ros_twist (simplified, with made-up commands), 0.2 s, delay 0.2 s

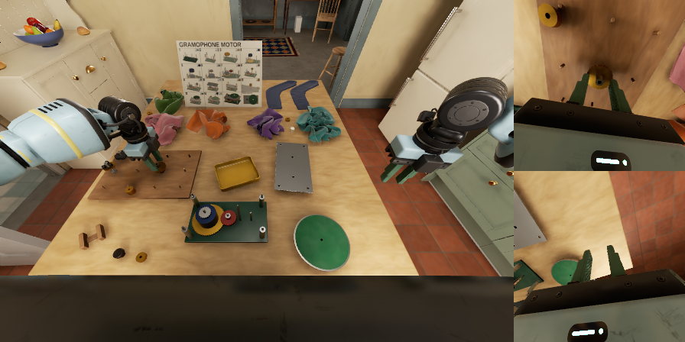R 442 -359 165, 0 0 -100, -16 -99 0, 28. L 581 365 60, 0 0 -100, 100 0 0, 37. Base. Head 0 52. Camera 177 0 531, 62 0 -79, 0 -100 0

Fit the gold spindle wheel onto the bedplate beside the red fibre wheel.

right_twist: {linear: {x: 0.000, y: 0.000, z: 0.000}, angular: {x: 0.00, y: 0.00, z: 0.00}}
right_gripper: {position: 0.028}
left_twist: {linear: {x: 0.000, y: 0.000, z: 0.000}, angular: {x: -0.01, y: -0.03, z: 0.00}}
left_gripper: {position: 0.028}
cmd_vel: {linear: {x: 0.000, y: 0.000}, angular: {z: 0.00}}
head: {pan: 0.00, tilt: 0.00}
